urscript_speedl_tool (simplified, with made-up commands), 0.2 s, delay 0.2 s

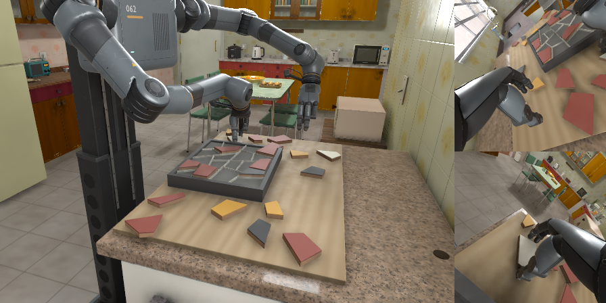R 40 384 1132, 0 100 1, 13 -1 99, 75, tips 17 1 124, 28 92 125, 6 93 125, -13 40 66. L 268 312 1088, 0 100 1, 20 -1 98, 61, tips 17 -8 124, 27 -86 125, 6 -86 125, -13 -41 66. Base. Camera 414, 1 36 93, 100 -2 0

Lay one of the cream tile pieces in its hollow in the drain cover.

right: speedl(in_tool([-0.001, 0.000, 0.002, 0.00, 0.00, 0.00]), a=5)
right: rq_move(88)
right: set_thumb([0.000, 0.000, 0.000])
right: set_index([-0.002, -0.019, 0.000])
right: set_middle([0.000, -0.009, 0.000])
right: set_ring([0.000, 0.000, 0.000])
left: speedl(in_tool([0.000, 0.000, 0.000, 0.00, 0.00, 0.00]), a=5)
left: rq_move(91)
left: set_thumb([0.000, 0.000, 0.000])
left: set_index([0.000, 0.000, 0.000])
left: set_middle([0.000, 0.000, 0.000])
left: set_ring([0.000, 0.000, 0.000])
set_base([0.000, 0.000, 0.00])
